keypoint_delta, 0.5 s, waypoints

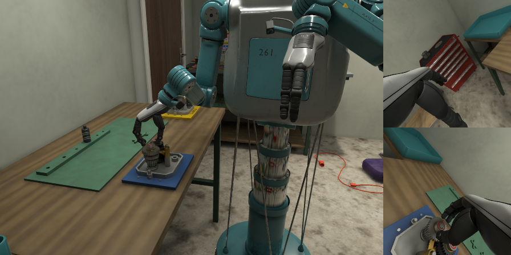R -141 353 785, -2 100 0, -100 -2 1, 30, tips 15 23 124, 24 68 126, 7 69 125. L 195 156 511, 0 100 0, 40 0 91, 96, tips 15 12 123, 21 -106 124, 4 -106 125. Base. Camera 471, -1 37 93, 100 2 0

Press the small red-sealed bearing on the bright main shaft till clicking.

R500498500486500500514500500t501510500i499495499m500492500 L500500500 B500500500
